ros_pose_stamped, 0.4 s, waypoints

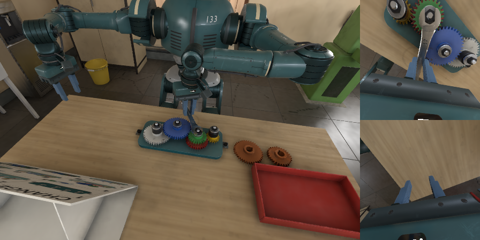R 365 -411 120, -1 0 -100, 97 -25 -1, 46. L 334 21 78, -1 0 -100, 41 -91 0, 17. Base. Camera 822 56 502, -71 -10 -69, -16 99 3
right_pose: {position: {x: 0.3651, y: -0.4106, z: 0.1204}, orientation: {x: -0.790, y: -0.613, z: 0.002, w: 0.002}}
right_gripper: {position: 0.0459}
left_pose: {position: {x: 0.3342, y: 0.0213, z: 0.0778}, orientation: {x: 0.978, y: 0.210, z: -0.003, w: 0.001}}
left_gripper: {position: 0.0168}
base: {forward: 0.0000, left: 0.0000, turn_left: 0.000}

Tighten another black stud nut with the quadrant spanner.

right_pose: {position: {x: 0.3652, y: -0.4103, z: 0.1207}, orientation: {x: -0.790, y: -0.613, z: 0.002, w: 0.002}}
left_pose: {position: {x: 0.3264, y: 0.0495, z: 0.0776}, orientation: {x: 0.998, y: 0.056, z: -0.002, w: -0.004}}
left_gripper: {position: 0.0000}
base: {forward: 0.0000, left: -0.0001, turn_left: 0.000}
